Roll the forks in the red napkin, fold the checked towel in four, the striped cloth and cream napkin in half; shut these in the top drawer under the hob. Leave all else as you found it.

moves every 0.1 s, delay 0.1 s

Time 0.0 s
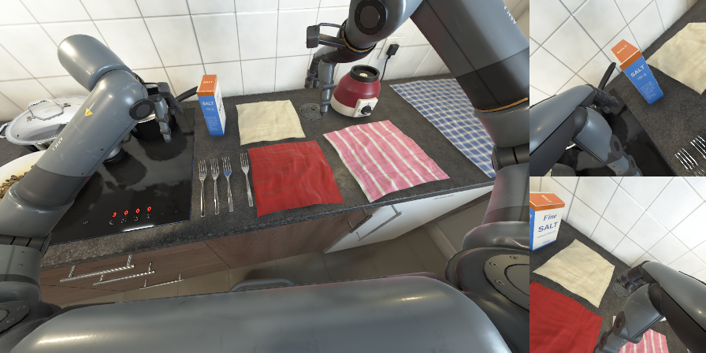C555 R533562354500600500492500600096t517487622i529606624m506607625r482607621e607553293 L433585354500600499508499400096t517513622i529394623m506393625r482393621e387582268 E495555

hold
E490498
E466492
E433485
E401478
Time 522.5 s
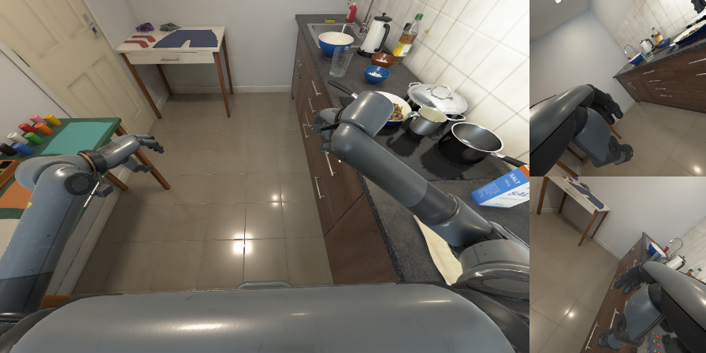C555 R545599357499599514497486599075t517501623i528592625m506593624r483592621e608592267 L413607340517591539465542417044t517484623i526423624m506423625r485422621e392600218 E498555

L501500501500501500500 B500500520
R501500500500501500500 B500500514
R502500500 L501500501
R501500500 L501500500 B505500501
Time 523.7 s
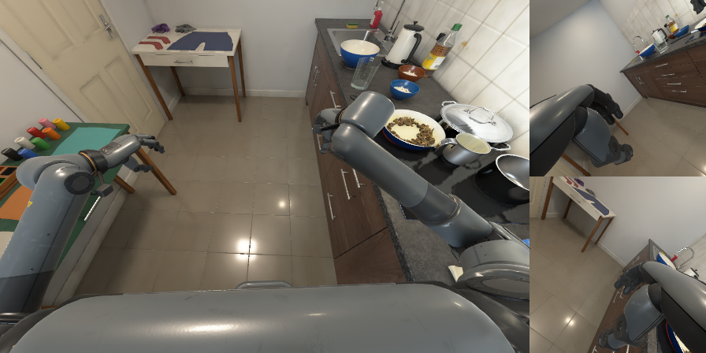C555 R545600356500599514497486599075t517501623i528592625m506593624r483592621e607592264 L413608340517591539464542417044t517484623i526423624m506423625r485422621e392599213 E498555

B543500501
B531500500
B516500500
B504500498
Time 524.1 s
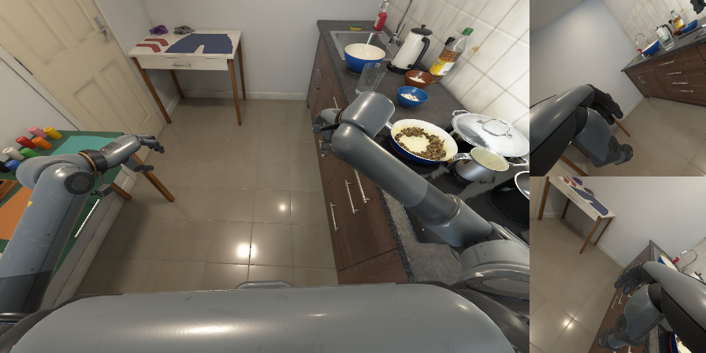C556 R545600356500599513497487599075t517501623i528592625m506593624r483593621e607591265 L413608340517591538464542417044t517484623i526423624m506423625r485422621e392599214 E498555

B500500492
B501500482
B502500471
R502503504 L501502505 B503500462
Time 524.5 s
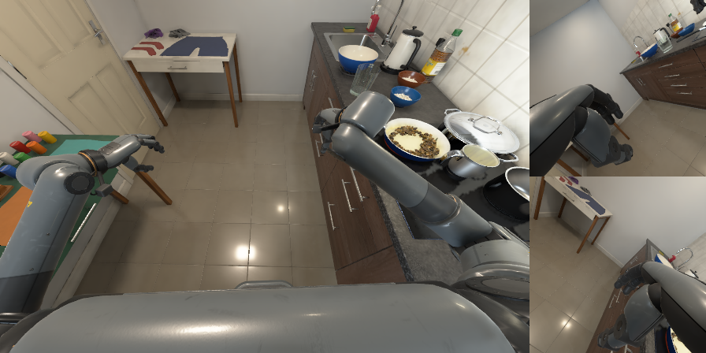C555 R545599357500599514497486599075t517501623i528592625m506593624r483593621e607592271 L413607341517590539464543417044t517484623i526423624m506423625r485422621e392600217 E498555

L502501503 B504500454
L502499500 B505500447
B505500441
R501499499 B505500435
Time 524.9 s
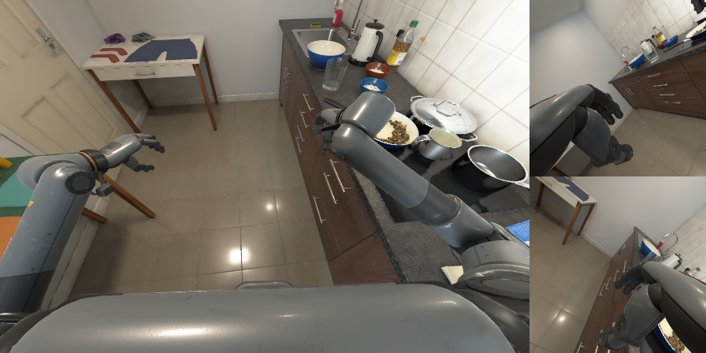C555 R546599356500599514497486599075t517501623i528592625m506593624r483593621e606592270 L414607341517591539464542417044t517484623i526423624m506423625r485422621e392600215 E498555

B506500429
L501500501 B507500425
B507500422
B507499419
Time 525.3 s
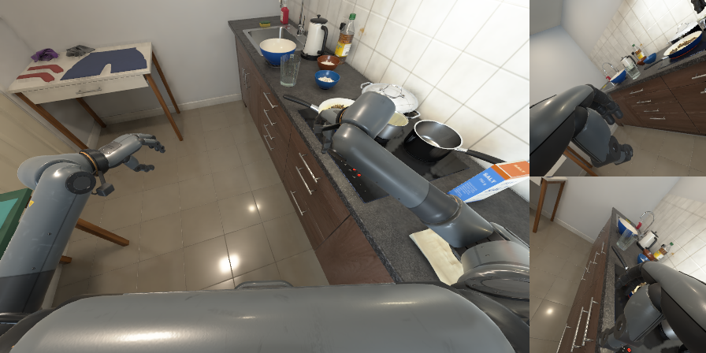C555 R546599356500599514497486599075t517501623i528592625m506593624r483593621e606592270 L414608341517591539464542417044t517484623i526423624m506423625r485422621e392600214 E498555

R501500499 B507499417
B507499418
B506499420
B506499422
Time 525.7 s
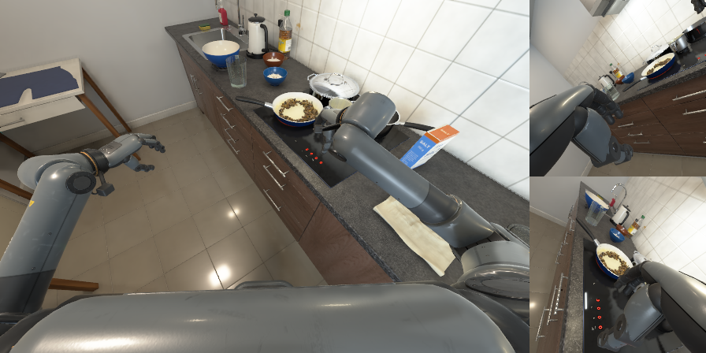C555 R546600356500599514497486599075t517501623i528592625m506593624r483593621e606592271 L414607341517591539464542417044t517484623i526423624m506423625r485422621e392600214 E498555

B507499425
B507499429
B506499435
B505500442
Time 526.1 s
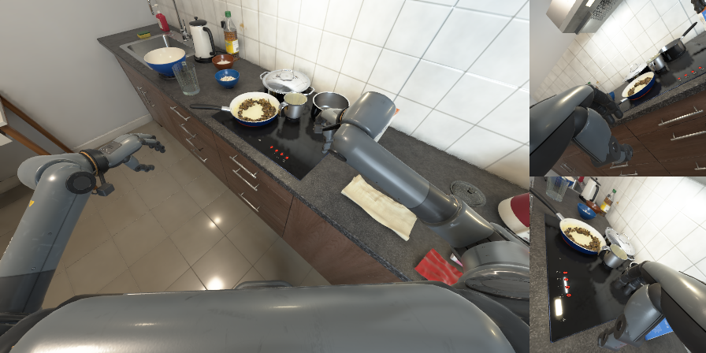C555 R546600356499599514497486599075t517501623i528592625m506593624r483593621e606592270 L414607341517591539464542417044t517484623i526423624m506423625r485422621e392600214 E498555

R499499499 B504500449
B503500457
L499500499 B503500464
R499500500 L499500499 B502500473
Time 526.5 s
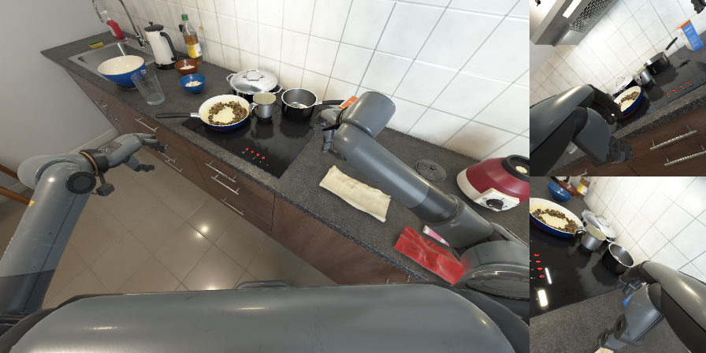C555 R546599356499599514497486599075t517501623i528592625m506593624r483593621e607592268 L414607341517591539464542417044t517484623i526423624m506423625r485422621e392600218 E498555

B501500482
R498500500 L498500499 B501500492
hold
hold
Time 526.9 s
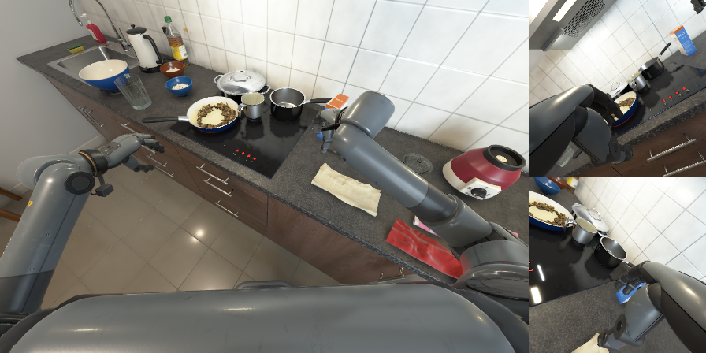C555 R545600356499599514497486599075t517501623i528592625m506593624r483593621e607592268 L413607340517591539464542417044t517484623i526423624m506423625r485422621e392599217 E498555

hold
hold
hold
R500501500 L500501500
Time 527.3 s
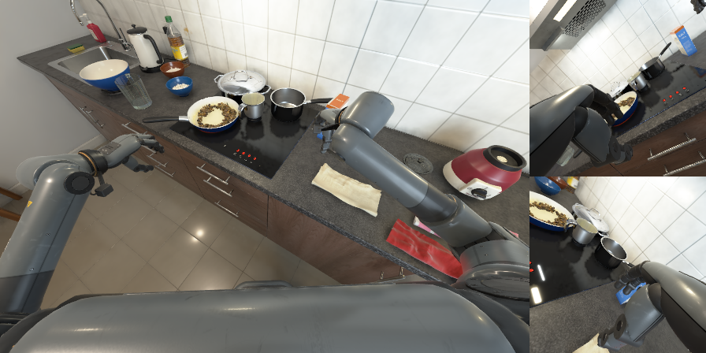C555 R545600356500599514497486599075t517501623i528592625m506593624r483593621e607592268 L413607340517591539464542417044t517484623i526423624m506423625r485422621e392599217 E498555

R500505500e500505500 L500505500e500505500
R500512500e500513500 L500512500e500513500
R500519500e500519500 L500519500e500519500
R500525500e500522498 L500524500e501521499
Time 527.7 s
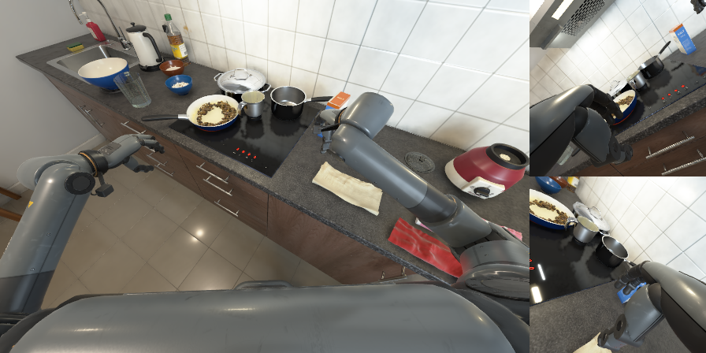C555 R545600356500599514497486599075t517501623i528592625m506593624r483593621e607591268 L413608340517591539464542417044t517484623i526423624m506423625r485422621e392598217 E498555

R500526500e500522498 L500526500e501521499
R500522500e500521499 L500522500e500521500
R500520500e500520500 L500520500e500521500
R500519500e500520500 L500519500e500520500
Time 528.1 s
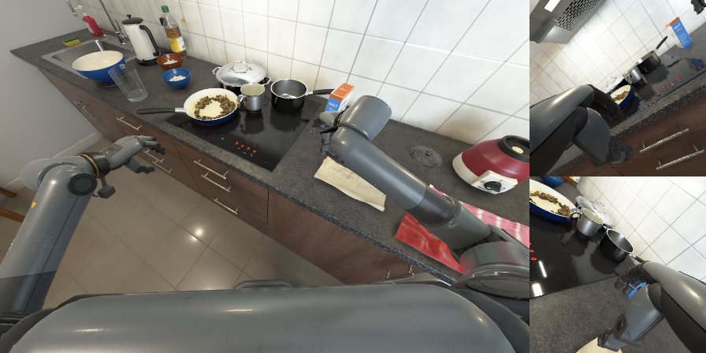C555 R545601356500599514497486599075t517501623i528592625m506593624r483593621e607591267 L413609340517591539464542417044t517484623i526423624m506423625r485422621e392599217 E498555

R500519500e500520500 L500520500e500520500
R500518500e500520500 L500519500e500520500
R500518500e500520500 L500519500e500520500
R500517500e500519501 L500517500e499519500
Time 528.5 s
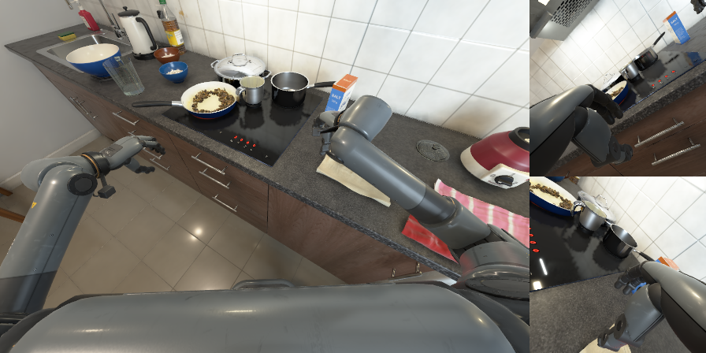C555 R545601356500599514497486599075t517501623i528592625m506593624r483593621e607591267 L413609340517591539464542417044t517484623i526423624m506423625r485422621e392599217 E498555

R500513500e501517503 L500512499e498518501
L500505499
L500501500
hold
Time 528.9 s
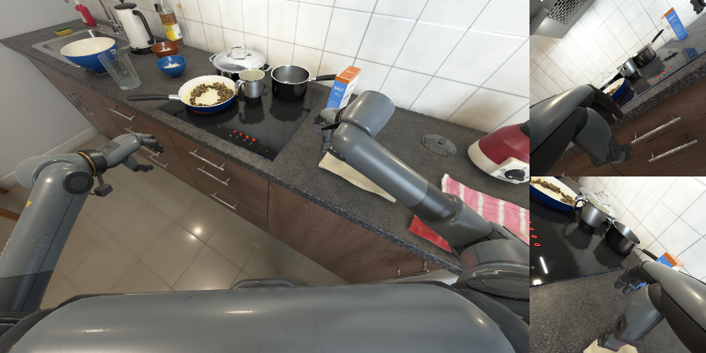C555 R545599356500599514497486599075t517501623i528592625m506593624r483593621e607592268 L413607340517591539464542417044t517484623i526423624m506423625r485422621e392599217 E498555

hold
hold
L504517506505501498500
L508532511510502495500
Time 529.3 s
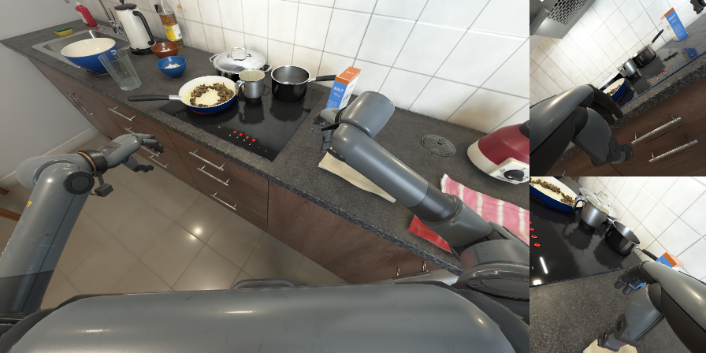C555 R545599356500599514497486599075t517501623i528592625m506593624r483593621e607592268 L414610341518589541464545418044t517484623i526423624m506423625r485422621e393601217 E498555

L510537513512503494500
L509536513512503495500
L509535513512502495500
L509533513512502494500
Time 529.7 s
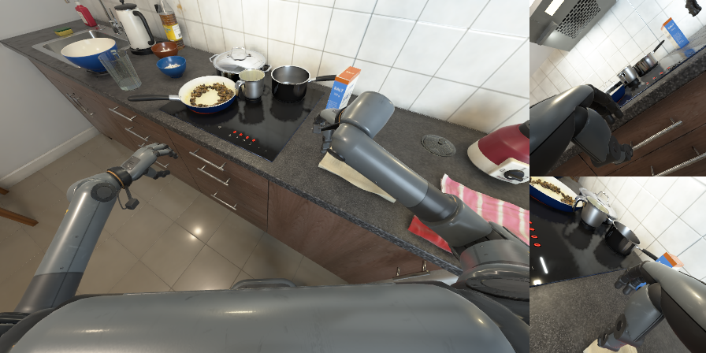C555 R545599356500599514497486599075t517501623i528592625m506593624r483593621e607592268 L418624347527580554465560428044t517484623i526423624m506423625r485422621e398605216 E498555

L509531513512503494500e521518512
L508529513511503495500e528522517
L509526514511503495500
L510525514511502494500
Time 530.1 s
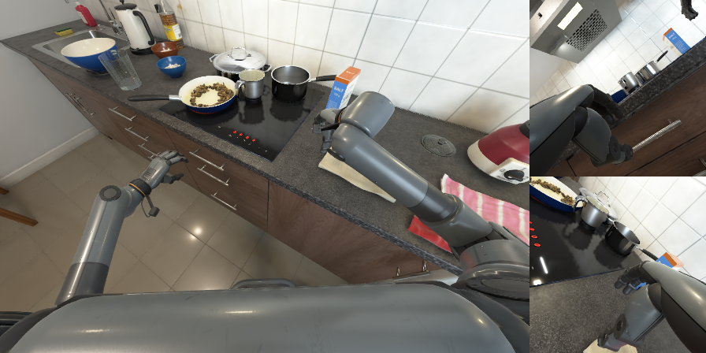C555 R545599356500599514497486599075t517501623i528592625m506593624r483593621e607592268 L422637353536567565469575441044t517484623i526423624m506423625r485422621e408613221 E498555

L509524514511502494500
L509523514511502494500
L509522514511502494500
L509521514510502495500
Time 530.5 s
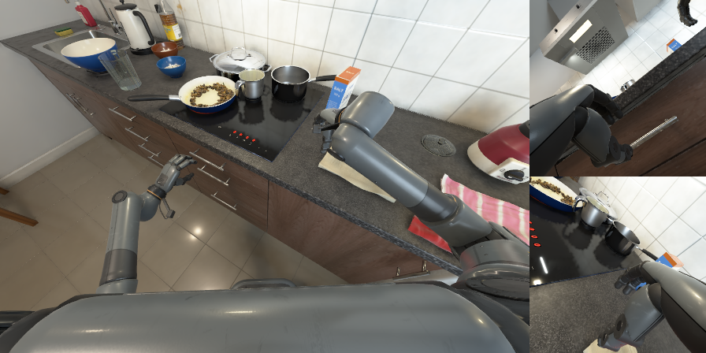C555 R545599356500599514497486599075t517501623i528592625m506593624r483593621e607592268 L427646360544550574475586456044t517484623i526423624m506423625r485422621e421620233 E498555

L509519514510502495500e506499535
L508517513510502494500e499495535
L504510508506501496500e497496523
hold
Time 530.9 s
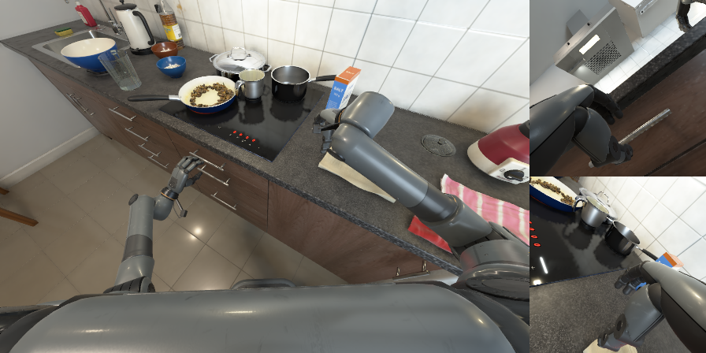C555 R545600356500599514497486599075t517501623i528592625m506593624r483593621e607591268 L431653365550534580482594471044t517484623i526423624m506423625r485422621e425620248 E498555

hold
hold
L507501512t500498500i500502500m500502500r500503500
L514503523t501494500i500503500r500504500
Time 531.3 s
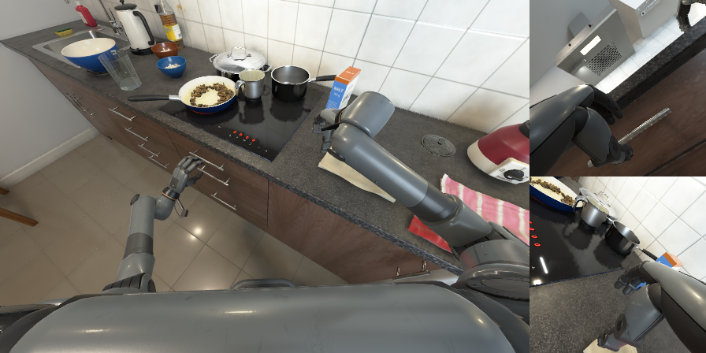C555 R545599357500599514497486599075t517501623i528592625m506593624r483593621e607592269 L432653368550534580482594471044t517484623i526423624m506423625r485423621e426619252 E498555

L515504523t500498500i500501500m500502500r500502500
L510504517t500495500i500502500m500502500r500503500
L508504513t501485497i499509499m500505499
L508504511t500499500i500501500m500501500
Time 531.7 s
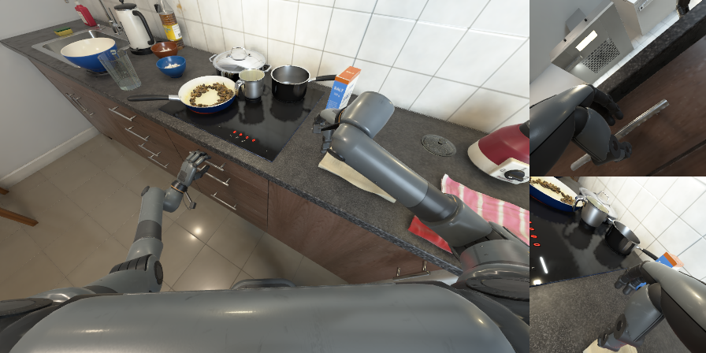C555 R545600356500599514497486599075t517501623i528592625m506593624r483593621e607591268 L437655375550534580482594471037t517479623i526426624m506425625r485426621e427617259 E498555

L505503507t501489498i500506499m500505499r500501500
Lt499507502i500498501m500500501
Lt500505501
L500499500t499503501i500500501m500502501r500502500
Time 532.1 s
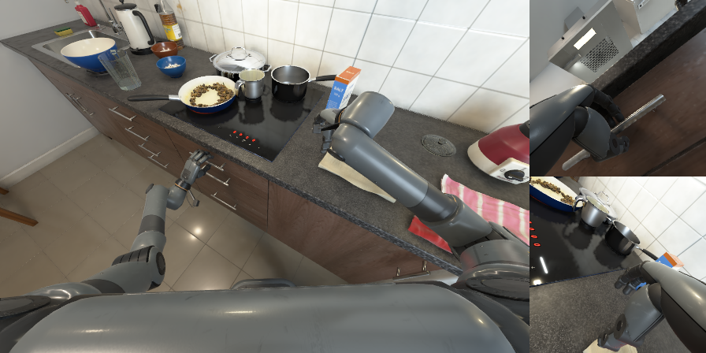C555 R545600356500599514497486599075t517501623i528592625m506593624r483593621e607591268 L438656378550534580482594471027t517473623i526430624m506429625r485428621e428616264 E498555

Lt500496500i500505500m500506500r500505500
hold
L500500500t500495500i499506500m500506500r500505500
Lt500496500i500505500m500506500r500505500
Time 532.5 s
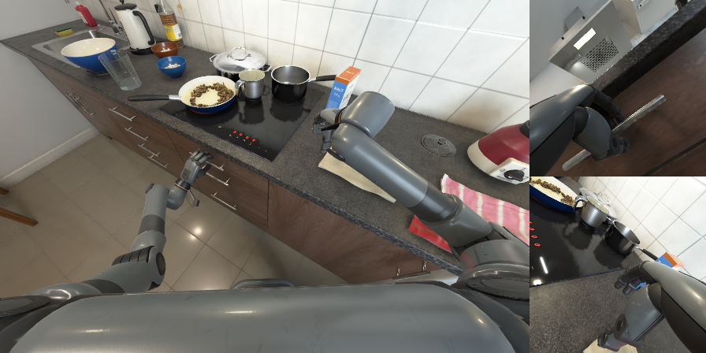C555 R545599356500599514497486599075t517501623i528592625m506593624r483593621e607592268 L438656378550534580482594471022t517472624i525434625m506434625r486432621e428616264 E498555

Lt500496500i500505500m500506500r500505500
Lt500496500i499506500m500506500r500505500
Lt500496500i499505500m500506500r500505500
Lt500496500i499506500m500506500r500505500
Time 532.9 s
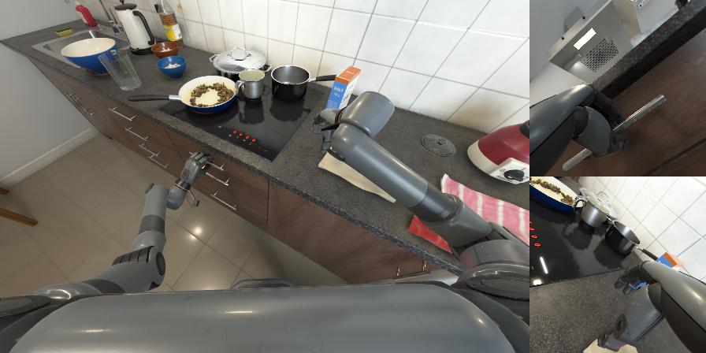C555 R545599356500599514497486599075t517501623i528592625m506593624r483593621e607592268 L438656378550534580482594471010t517467624i525440625m506441625r486438621e428616264 E498555

Lt500496500i499506500m500506500r500505500
Lt500495500i499506500m500505500r500505500
Lt500496499i500502499m500501499r501508500
Lt501486494i499507496m500503497r501507500
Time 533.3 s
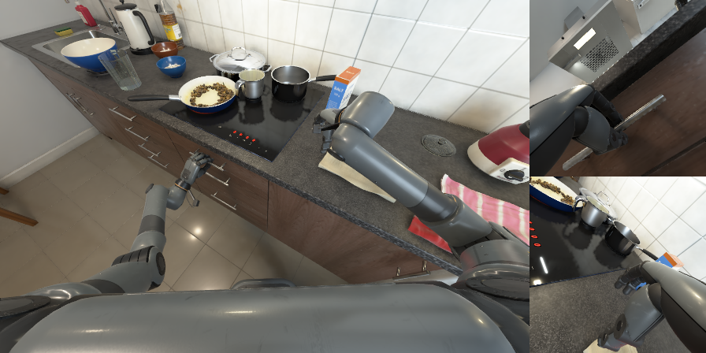C555 R545599356500599514497486599075t517501623i528592625m506593624r483593621e607592268 L438656378550534580482594471000t517464624i524447625m506448625r487444621e428616264 E498555

Lt503474488i499512493m500506496
Lt505468483i499515491m500508495
Lt505471485i499514493m500506497
Lm500505497r500502499
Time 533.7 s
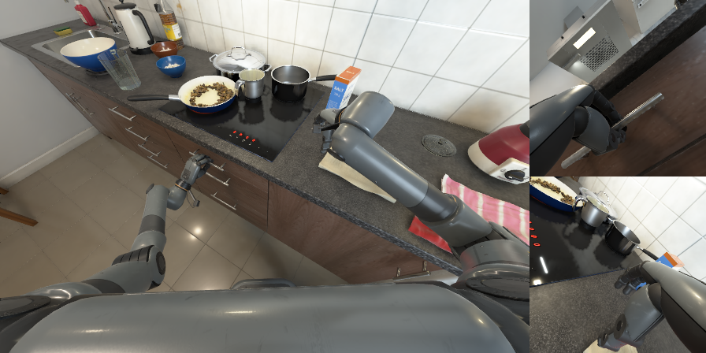C555 R545600356500599514497486599075t517501623i528592625m506593624r483593621e607591268 L439657377550535580482594470000t516459621i524451622m506452622r487450621e428616263 E498555

hold
Lt505472486i499515493m500505498r500506497
hold
Lr500504498
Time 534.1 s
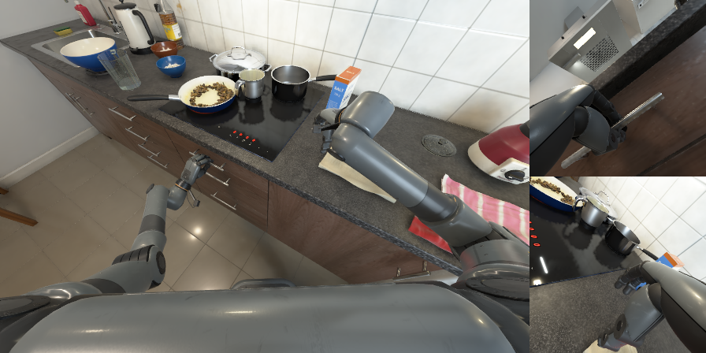C555 R545600356500599514497486599075t517501623i528592625m506593624r483593621e607591268 L439657377550534580482594471000t516459622i524451623m506452622r487451620e428616264 E498555

Lt506470485i499515492m500505497
hold
hold
L498497497i499515492m500505497
